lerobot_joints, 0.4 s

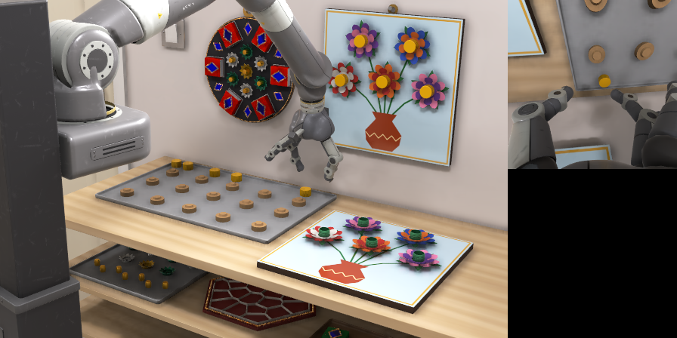R joints 1 64 2 71 -4 38 -109, 783 34 894, 20 9 -98, -9 99 7, 68, tips 0 -47 176, 30 124 157, 0 44 178, -30 124 157. Torso joints 901. Base. Camera -680 -1134 1527, 69 65 -32, 69 -72 1
{"j1.pos": 0.5, "j2.pos": 64.5, "j3.pos": 2.2, "j4.pos": 71.2, "j5.pos": -4.3, "j6.pos": 38.4, "j7.pos": -108.7, "grip.pos": 44, "thumb_x.pos": 0.0, "thumb_y.pos": -47.0, "thumb_z.pos": 176.1, "index_x.pos": 30.3, "index_y.pos": 124.4, "index_z.pos": 156.9, "middle_x.pos": 0.0, "middle_y.pos": 44.0, "middle_z.pos": 177.7, "ring_x.pos": -30.3, "ring_y.pos": 124.4, "ring_z.pos": 157.2, "t1.pos": 901.4, "forward.pos": 0.0, "left.pos": 0.0, "turn_left.pos": 0.0}

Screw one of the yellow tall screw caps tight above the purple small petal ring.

{"j1.pos": -0.8, "j2.pos": 67.4, "j3.pos": 4.6, "j4.pos": 70.6, "j5.pos": -4.5, "j6.pos": 30.5, "j7.pos": -109.6, "grip.pos": 45, "thumb_x.pos": 0.0, "thumb_y.pos": -47.4, "thumb_z.pos": 176.1, "index_x.pos": 30.3, "index_y.pos": 124.2, "index_z.pos": 157.2, "middle_x.pos": 0.0, "middle_y.pos": 44.4, "middle_z.pos": 177.7, "ring_x.pos": -30.3, "ring_y.pos": 124.8, "ring_z.pos": 157.4, "t1.pos": 901.5, "forward.pos": 0.0, "left.pos": 0.0, "turn_left.pos": 0.0}
